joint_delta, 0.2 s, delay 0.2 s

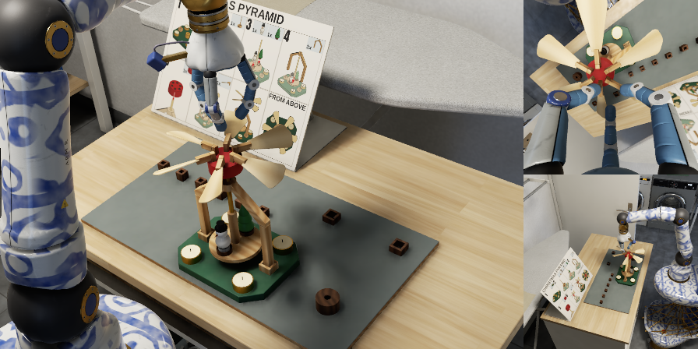R joints -12 11 -15 93 -2 80 -19, 462 -24 298, -7 -8 -99, 95 30 -9, 34, tips 0 -25 147, 21 12 146, -22 12 147. Torso joints 503. Base. Camera -375 -594 959, 67 41 -61, 47 -88 -8

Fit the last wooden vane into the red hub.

R501497501464499540498501t500500500i500500500m500500500 B500500500
